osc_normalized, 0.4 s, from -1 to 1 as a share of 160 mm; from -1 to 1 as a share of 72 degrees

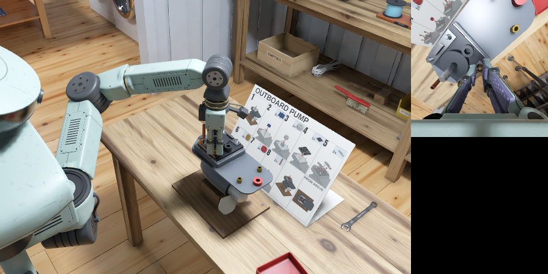R 675 32 262, 0 0 -100, -69 -72 0, 12. Base. Camera 112 -639 1008, 48 61 -63, 79 -61 0

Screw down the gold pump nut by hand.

[0.003, -0.005, -0.002, 0.000, -0.002, -0.706, 0.86, 0.000, 0.000, 0.000]
